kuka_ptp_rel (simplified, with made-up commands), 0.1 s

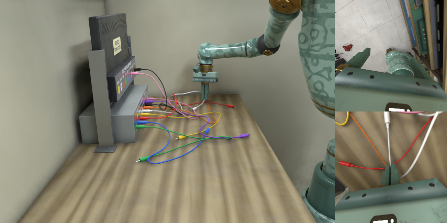R joints -43 23 77 73 95 -103 -64, -74 -660 811, 17 6 -98, 31 -95 0, 3. L joints 29 -13 13 99 56 -165 59, 461 242 885, 0 0 -100, 0 -100 0, 110. Torso joints 371. Base. Camera 1176 181 1230, -72 -62 -31, -64 77 -5

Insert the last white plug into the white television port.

R: PTP_REL {A1 0.32, A2 0.29, A3 0.42, A4 -0.85, A5 -0.24, A6 -0.23, A7 -0.55}
R: GRIP(0.0)
L: PTP_REL {A1 -0.03, A2 0.08, A3 -0.09, A4 -0.06, A5 0.01, A6 0.12, A7 0.01}
